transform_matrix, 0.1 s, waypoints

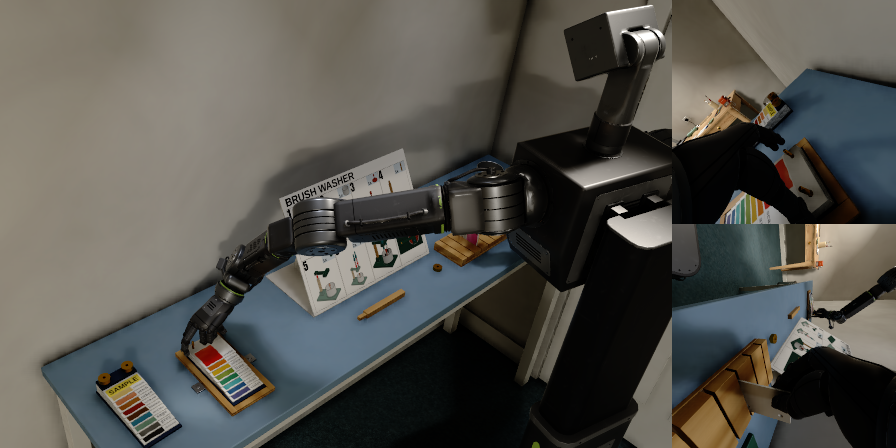R 484 -183 82, 69 18 -70, -26 97 0, 0, tips 12 33 104, 20 44 105, 5 44 106, -9 36 47, -18 35 42. L 413 622 46, 0 3 -100, 25 -97 -3, 81, tips 13 10 103, 20 -89 104, 5 -90 105, -8 -34 55, -18 -33 50. Base. Camera -639 964 1157, 69 -43 -58, -48 -88 8
right matrix: -0.680 -0.260 0.685 0.484 -0.184 0.965 0.184 -0.183 -0.710 -0.001 -0.705 0.082; gripper: 0.000; thumb: 0.012 0.033 0.104; index: 0.020 0.044 0.105; middle: 0.005 0.044 0.106; ring: -0.009 0.036 0.047; little: -0.018 0.035 0.042
left matrix: 0.969 0.248 -0.002 0.413 0.248 -0.968 0.033 0.622 0.006 -0.033 -0.999 0.046; gripper: 0.081; thumb: 0.013 0.010 0.103; index: 0.020 -0.089 0.104; middle: 0.005 -0.090 0.105; ring: -0.008 -0.034 0.055; little: -0.018 -0.033 0.050
base: 0.000 0.000 0.000

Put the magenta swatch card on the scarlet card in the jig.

right matrix: -0.684 -0.267 0.679 0.483 -0.188 0.964 0.190 -0.183 -0.705 0.003 -0.709 0.101; thumb: 0.012 0.044 0.101; index: 0.020 0.042 0.104; middle: 0.004 0.039 0.103; little: -0.018 0.034 0.043
left matrix: 0.969 0.248 -0.002 0.411 0.248 -0.968 0.032 0.616 0.006 -0.031 -0.999 0.070; index: 0.020 -0.090 0.104; middle: 0.005 -0.089 0.106
